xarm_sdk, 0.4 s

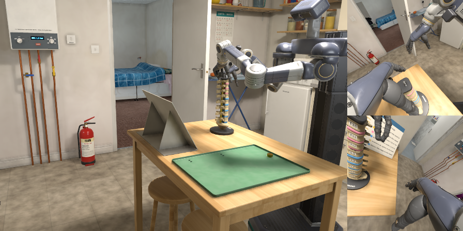R 352 -422 1004, 0 0 -100, 100 0 0, 96, tips 15 -12 123, 21 106 124, 4 106 125, -13 107 122, -28 104 102. L 426 -200 1066, -33 -8 -94, -28 96 2, 96, tips 16 11 123, 24 -105 125, 7 -114 124, -10 -40 66, -22 -39 58. Base. Camera 821 1497 1275, -5 -97 -25, -100 5 1
right.set_servo_cartesian([352.1, -422.1, 1003.8, -179.8, -0.1, 90.0])
right.set_gripper_position(850)
right.move_thumb(15.0, -12.0, 123.1)
right.move_index(21.1, 105.6, 124.2)
right.move_middle(4.0, 106.3, 125.3)
right.move_ring(-12.5, 106.7, 121.6)
right.move_little(-28.1, 104.4, 102.2)
left.set_servo_cartesian([426.3, -200.2, 1065.7, 179.0, -19.9, -163.4])
left.set_gripper_position(850)
left.move_thumb(15.6, 11.4, 123.3)
left.move_index(23.7, -104.6, 124.7)
left.move_middle(7.1, -114.2, 123.9)
left.move_ring(-9.6, -39.9, 65.6)
left.move_little(-21.7, -39.3, 58.4)
base.move(0.0, 0.0, 0.0)

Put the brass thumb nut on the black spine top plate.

right.set_servo_cartesian([351.0, -421.7, 1005.3, -179.9, -0.1, 90.0])
left.set_servo_cartesian([422.5, -192.1, 1110.0, 178.7, -20.3, -163.5])
left.set_gripper_position(628)
left.move_thumb(15.0, -7.5, 124.6)
left.move_index(23.7, -92.6, 124.7)
left.move_middle(6.8, -88.3, 125.4)
left.move_ring(-9.7, -40.2, 65.1)
left.move_little(-21.5, -39.3, 59.0)
base.move(0.2, -0.4, 0.0)
